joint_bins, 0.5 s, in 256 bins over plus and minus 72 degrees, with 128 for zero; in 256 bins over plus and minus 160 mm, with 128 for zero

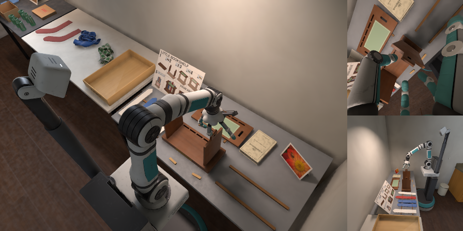R joints -1 1 123 0 49 -161, 491 7 359, 12 0 -99, -94 31 -11, 65, tips 0 -41 147, 112 -36 129, 24 33 147, -24 32 146, -112 -37 129. Torso joints 746. Base. Camera -87 -373 1365, 40 46 -79, 67 -74 -9

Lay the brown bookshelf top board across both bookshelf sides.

128 128 128 128 128 129 105 128 128 128 128 128 128 128 128 128 128 128 128 128 128 128 128 143 149 128
